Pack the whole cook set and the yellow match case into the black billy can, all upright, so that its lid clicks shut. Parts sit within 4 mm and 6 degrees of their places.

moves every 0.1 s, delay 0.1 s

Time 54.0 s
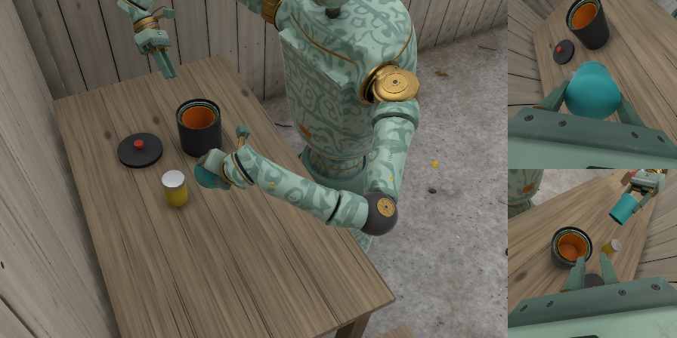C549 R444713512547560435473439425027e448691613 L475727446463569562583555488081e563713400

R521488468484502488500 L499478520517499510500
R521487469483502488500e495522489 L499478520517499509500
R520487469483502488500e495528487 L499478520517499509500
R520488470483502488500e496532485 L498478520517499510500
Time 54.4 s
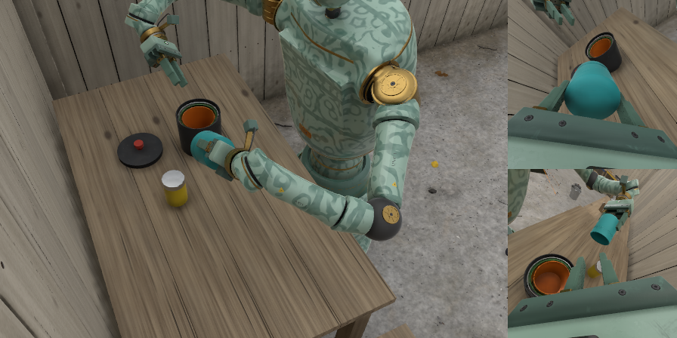C549 R453708499553535423460430441027e446700609 L474718454454546576574567505081e566720401

R520487471484501488500e497532483 L499478519517499510500
R518488473486501489500e498530482 L500477519517499509500
R515490477488501491500e499527483 L499477518517499509500
R510494485491501493500e501523488 L499480516515499508500
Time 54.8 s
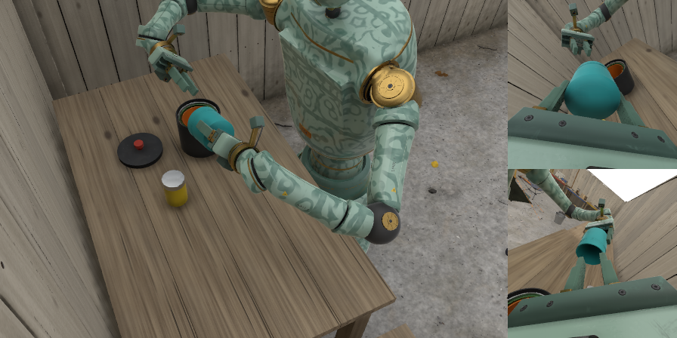C549 R461703487555509417447427457027e445712601 L473708462448520583565573523081e567728405

R506496492495501496500e501515493 L500484513513499507500
R503497497497501498500e501507497 L501488510509499505500
L501493506505499503500
L500496503502500502500
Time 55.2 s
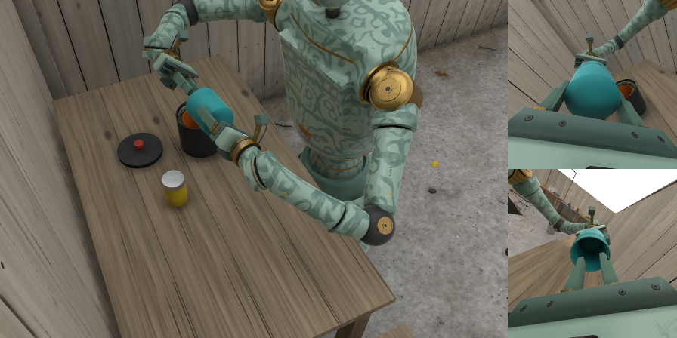C549 R463702483555500416443427463027e445716599 L473703467446503584558573535081e567733408

hold
hold
R501500500
hold
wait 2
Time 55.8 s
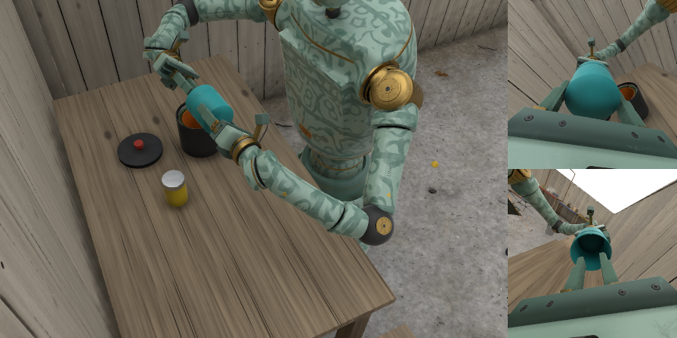C549 R463702483554500416443427463027e445716599 L473702467445500584557573537081e566734408

R502500500 L500499501
R503500499e501504497 L499499503
R505500496e501508495 L498499505
R507500494e500507493 L496500508
R508499491e498505491 L495500510
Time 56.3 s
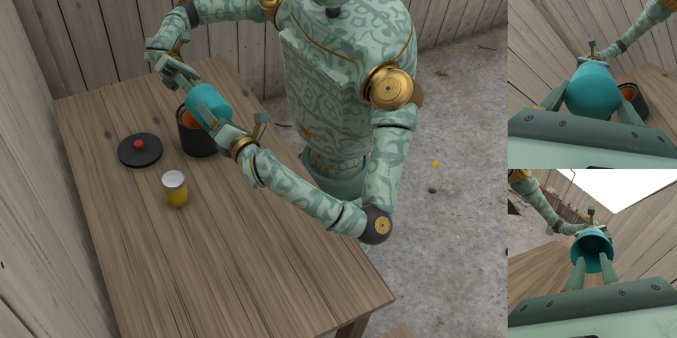C549 R464702482554500416443427463027e445717598 L472702469446500584557573537081e566734409

R508499490e498505489 L494499511
R508500490e499505489 L494499511
R507500491e499505489 L494499510
R506499493e500505491 L496500508
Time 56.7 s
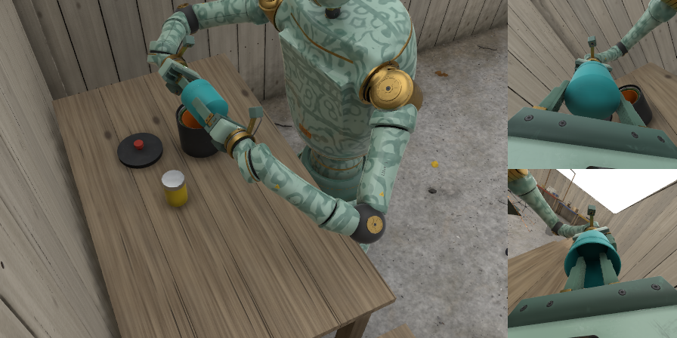C549 R467702478555500416443427463027e445720594 L469702473446500584557573537081e562734410

R503499495e500505494 L497500505
R502499498e500502497
R501500500500500500520e500501499
Re501502499
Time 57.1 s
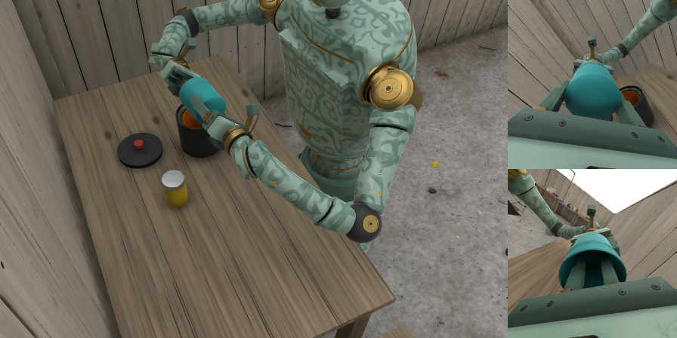C549 R468702476554500416443427463041e445721592 L468702475446500584557573537081e560735410

hold
hold
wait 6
L500499500501500500523
hold
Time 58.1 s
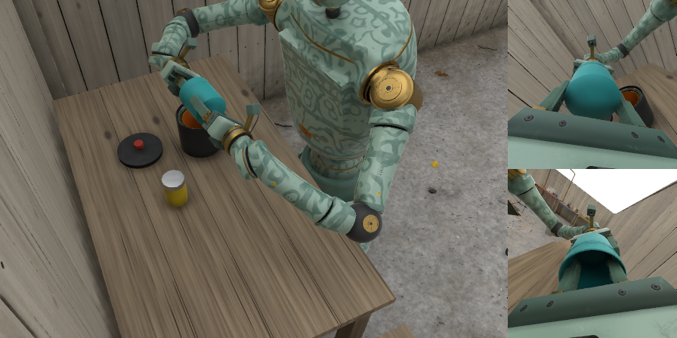C549 R468702476554500416443427463044e445722591 L468702475446500584557573537081e560734411

hold
hold
L503500498
L506500493
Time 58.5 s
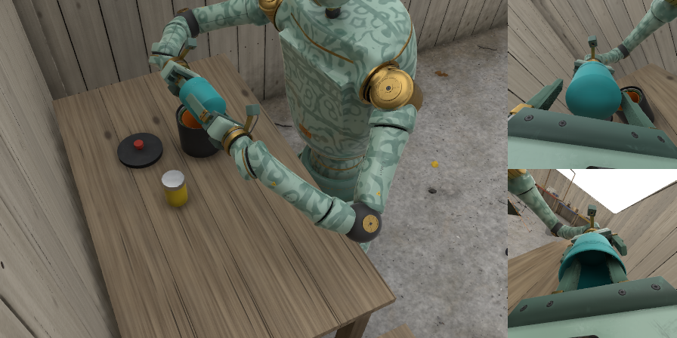C549 R468702476554500416443427463044e445722592 L468702474446500584557573537104e560735411

L512499484
L518499474
R501500501501500501500 L523500468499500499500
R500501502502500502500 L524502468497500499500
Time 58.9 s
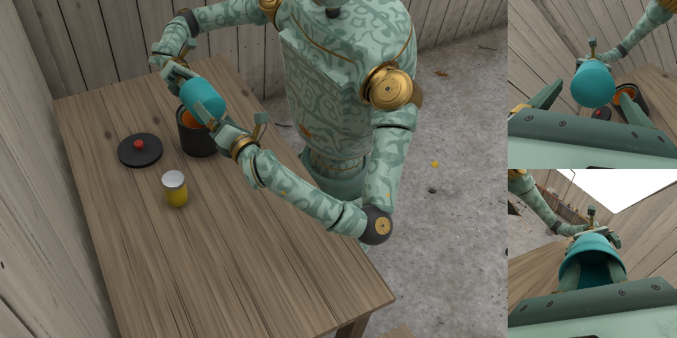C549 R468702476554500416443427463044e445722592 L475702465445500584557573537104e569734407

R500503504505499504500 L523504474494501497500e524490491
R499505507508499506500 L519507483490501495500
R498507510512499509500 L516509492487501493500
R498510512514499511500 L515511499484501491500
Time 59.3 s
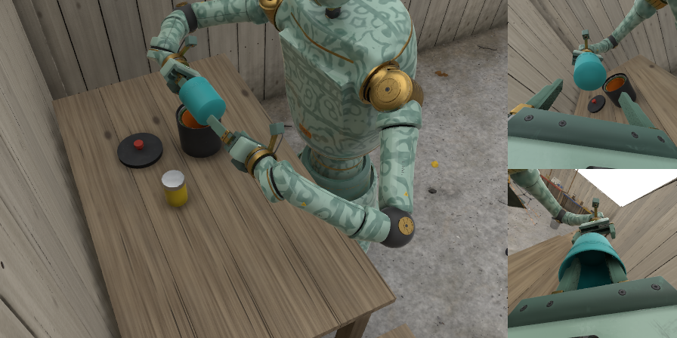C549 R468705479555514418450427454044e443715594 L483705457446515583562573527104e577728403

R497511513515498512500 L514511502483502490500
R497511514516498512500 L514512501482502490500
R497511514516499512500 L514512501483502491500
R497511514516499512500 L514512500483501491500
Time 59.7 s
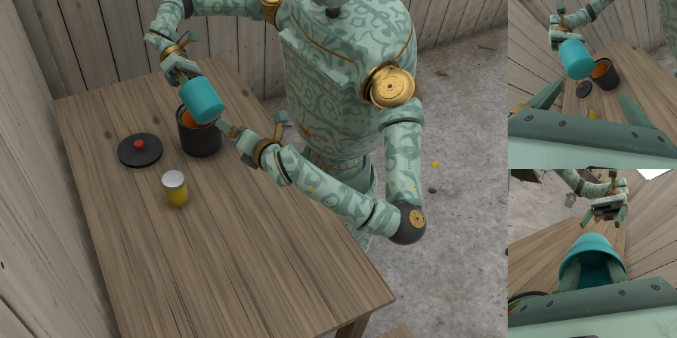C549 R466710484552541425463432437044e441704596 L489710457453542577573568508104e579717399

R497510514516498512500 L514511501483501490500
R496510514517498512500 L515511500482501490500
R496510514516498513500 L515511500482502490500
R496510515516498513500 L515511500483502490500
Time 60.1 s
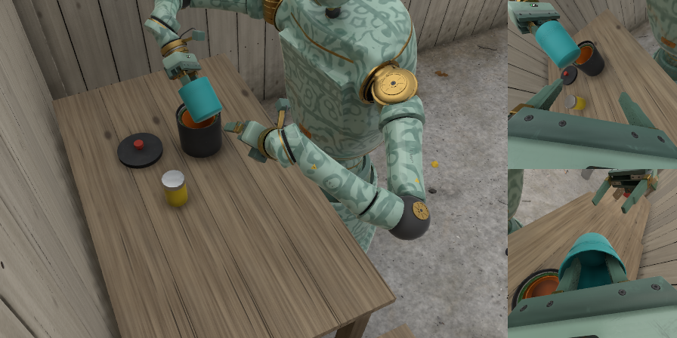C549 R464714490544566439476443421044e440695594 L495715457462566564582557490104e577709397

R496510516516499512500 L514510500483502490500
R496509515516499512500 L515510499483501491500
R496509515516498512500 L515509499483501491500
R496509516516498512500 L515509499482502490500
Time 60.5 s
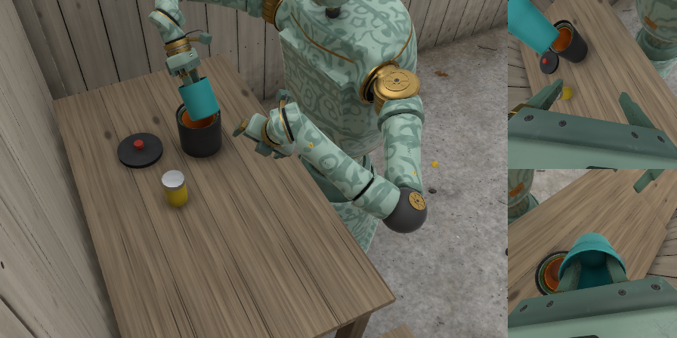C549 R463718496533583454485457411044e440689592 L500719457471582549587543478104e574703396

R496509516516498512500 L515509499482502490500
R495508516516499512500 L515509499483501490500
R495507516516499512500 L516509499483501491500
R495507516516498512500 L516508499483502491500
